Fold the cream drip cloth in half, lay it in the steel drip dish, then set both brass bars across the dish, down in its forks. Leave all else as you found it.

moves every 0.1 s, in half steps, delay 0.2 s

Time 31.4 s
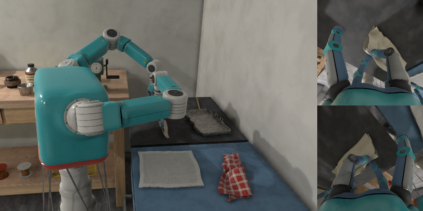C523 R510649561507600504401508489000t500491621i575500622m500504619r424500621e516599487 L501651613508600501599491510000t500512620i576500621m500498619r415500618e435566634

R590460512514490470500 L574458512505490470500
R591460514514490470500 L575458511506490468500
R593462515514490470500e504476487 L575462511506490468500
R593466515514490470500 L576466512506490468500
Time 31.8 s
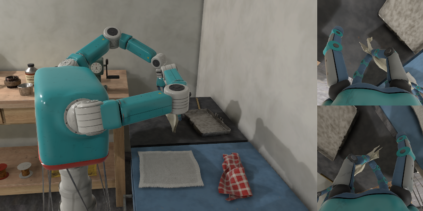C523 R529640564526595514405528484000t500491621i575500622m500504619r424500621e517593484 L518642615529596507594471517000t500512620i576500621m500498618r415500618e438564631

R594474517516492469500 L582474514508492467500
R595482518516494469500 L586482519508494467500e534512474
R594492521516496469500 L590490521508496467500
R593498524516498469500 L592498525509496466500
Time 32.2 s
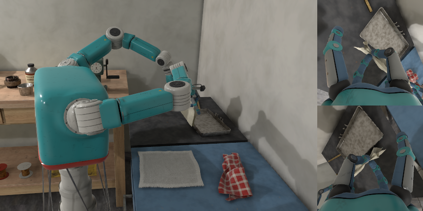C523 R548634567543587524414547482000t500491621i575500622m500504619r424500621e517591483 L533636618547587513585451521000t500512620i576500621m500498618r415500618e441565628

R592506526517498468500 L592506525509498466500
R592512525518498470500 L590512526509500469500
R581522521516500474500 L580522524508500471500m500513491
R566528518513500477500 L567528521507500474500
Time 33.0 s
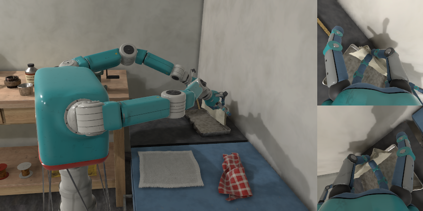C523 R585639577571557542439579494000t500491621i575500622m500504619r424500621e513604492 L570642628579558522556418515000t500512620i576500621m500499618r415500618e460587615

hold
hold
L497498499
hold
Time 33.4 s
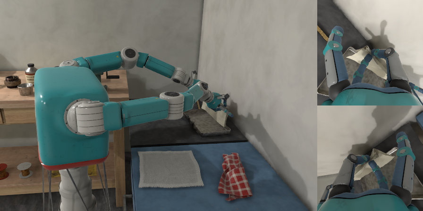C523 R587641577571556542441580495000t500491621i575500622m500504619r424500621e512605492 L571643628580556523554417514000t500512621i576500621m500499618r415500618e460588615

hold
hold
hold
hold
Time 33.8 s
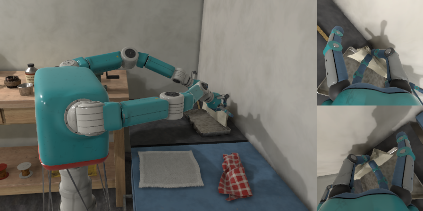C523 R587641577571556542440580495000t500491621i575500622m500504619r424500621e512605492 L571643628580556523554417514000t500512621i576500621m500499618r415500618e460588615

hold
hold
hold
hold
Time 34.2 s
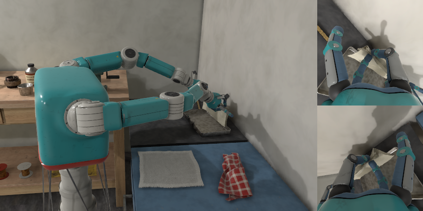C523 R587641577571556542440580495000t500491621i575500622m500504619r424500621e513605492 L571643628580556523554417514000t500512621i576500621m500499618r415500618e460588615

hold
hold
hold
hold
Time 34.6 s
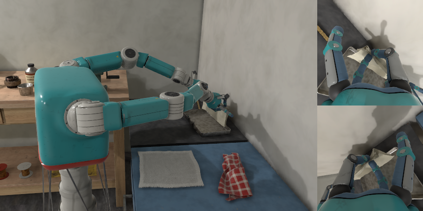C523 R587641577571556542440580495000t500491621i575500622m500504619r424500621e513604492 L571643628580556523554417514000t500512621i576500621m500499618r415500618e460588615

hold
hold
hold
hold
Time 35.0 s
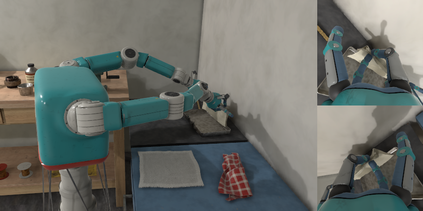C523 R587641577571556542440580495000t500491621i575500622m500504619r424500621e513604492 L571643628580556523554417514000t500512621i576500621m500499618r415500618e460588615

hold
hold
R498518501501500497500 L497516499501498497500
R496540502 L497538499
R488552499499500503500 L488552495499500503500
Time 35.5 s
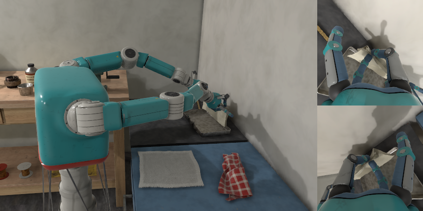C523 R587641577572555542441580495000t500491621i575500622m500504619r424500621e512605492 L571643628580556523554417514000t500512621i576500621m500499618r415500618e460589615

R477548494496500509500 L477548494496500509500e497508504
R466536491492500515500 L467536492495500516500
R463524490490500519500 L465524489495500521500
R466520491488500520500 L463520490494500523500
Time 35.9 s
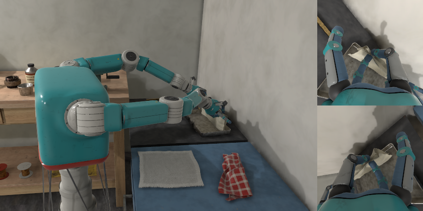C523 R583652577569559541438578493000t500491621i575500622m500504619r424500621e512610492 L568654628577559522557419516000t500512621i576500621m500499618r415500618e460591615

R466518491488500520500 L465518489493500522500
R467516492489500517500 L469516489492500520500
R471516492490500516500 L472516490494500519500
R474518493490500516500 L473518491496500518500
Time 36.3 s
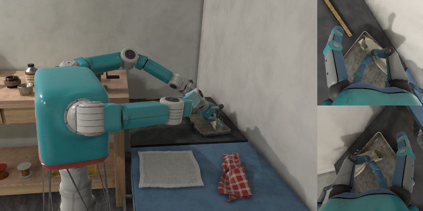C523 R577657575561570536428569488000t500491621i575500622m500504619r424500621e512610491 L561659626568570520568429519000t500512620i576500621m500499618r415500618e459590617

R476518492490500516500 L474518493496500518500
R476518492490500516500 L474518493495500516500
R476518492491500514500 L477518494495500516500
R477516494493500513500 L478518493495500516500
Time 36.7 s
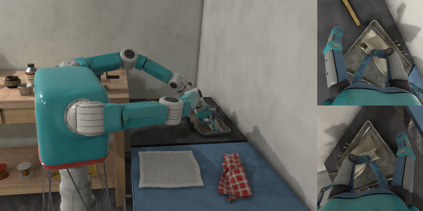C523 R571662573552580531421558483000t500491621i575500622m500504619r424500621e511610493 L556663624558580517577440522000t500512620i576500621m500499619r415500618e458591618

R481514494494500510500 L483514493496500513500
R489506497497500506500t500506496i506500497m500493495r495500498 L489506497t500494497i505500498m500506496r497500498
Rt500496500i512500494m500507501r489500494 Lt500503501i511500494m500491502r493500495
Rt500489502i520500487m500517504r485500491 Lt500509502i515500491m500481504
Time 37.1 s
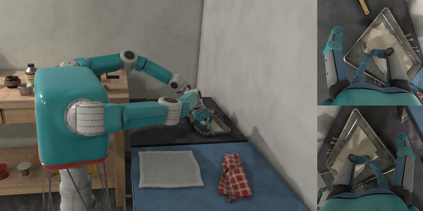C523 R567666572544586526415550480000t500491621i575500622m500504619r424500621e510611494 L551668623549586514583449524000t500512620i576500621m500499619r415500618e458593619

Rt500488503i515500489m500519505 Lt500510503m500480505r491500492
Rt500491502m500513504r491500493 Li509500493
Ri503500497m500506501r493500495 Lt500503501i507500495m500493501r494500495
Rt500499500i502500498 Lm500498500r494500495
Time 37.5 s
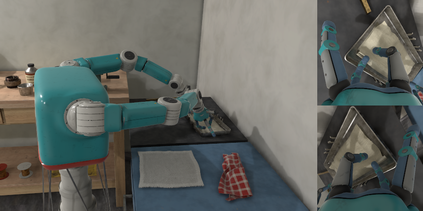C523 R566666572543587526415548480025t500480623i592500612m500519623r410500613e510611495 L551668623548587514583450524025t500520623i590500613m500482623r408500613e458593619

Ri502500498r497500497 L497496499i503500498r497500497
Ri502500498 Lr498500498
Lm500498501
Rr497500497 Lr497500497
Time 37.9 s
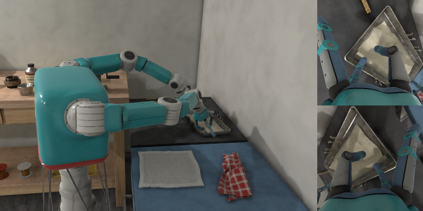C523 R566666572543586526415548480031t500478623i591500613m500522623r405500609e510611495 L551668623548587514583450524029t500522623i596500609m500479623r405500610e458593619

Ri504500497r497500497
R497494499 L497494499m500498500
R495476498r497500497 L495478498r498500498
R492456497i503500497e513472491 L491456500m500498500
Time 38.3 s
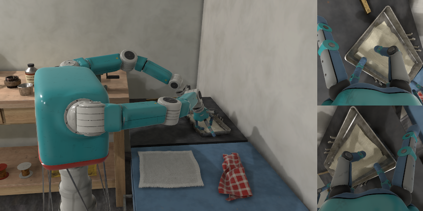C523 R566666572543587526415548480031t500478623i592500613m500522623r407500611e510611494 L551668623548587514583450524030t500522623i596500609m500479623r406500610e458593619

R488440495500502500500i503500497 L484440504500498500500m500499500
R482436491498502501500i503500497 L477438512499492503500m500501500
R474444484498502505500 L462454531497482506500
R467458475497504508500 L447472550494470510500
